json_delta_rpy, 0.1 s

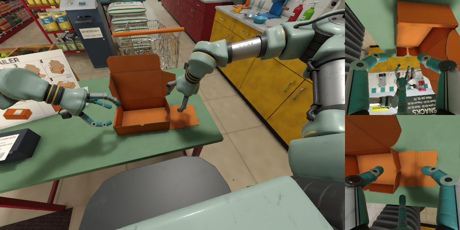R 508 -155 142, 31 20 -93, -59 -73 -36, 93, tips 0 -54 147, 47 27 147, -47 27 147. L 474 130 178, 6 -71 -70, 89 36 -29, 74, tips 0 45 147, 39 -22 147, -39 -22 147. Base. Camera 100 -18 547, 62 -16 -77, -25 -97 0

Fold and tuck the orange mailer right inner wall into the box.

{"right": {"position": {"x": -0.8, "y": -9.2, "z": 0.2}, "rotation": {"roll": -2.8, "pitch": -3.2, "yaw": 8.7}}, "left": {"position": {"x": 10.0, "y": -13.5, "z": -0.1}, "rotation": {"roll": 6.0, "pitch": 4.2, "yaw": 6.5}}}
